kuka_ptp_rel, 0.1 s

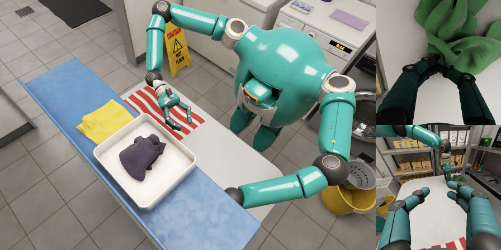R joints 95 85 -100 111 -158 -35 -32, 473 -122 1034, 20 96 -22, 98 -20 1, 34, tips 0 -26 146, 12 25 147, -12 25 147. L joints 97 48 -95 69 -86 64 -48, 619 208 838, 15 2 -99, 1 -100 -2, 0, tips 0 6 146, 12 -6 148, -12 -7 146. Torso joints 459. Base. Camera 845 239 1809, -41 -37 -83, -70 72 2

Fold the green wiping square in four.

R: GRIP(34.0)
L: PTP_REL {A1 0.30, A2 0.37, A3 0.00, A4 0.76, A5 -0.04, A6 0.20, A7 0.43}
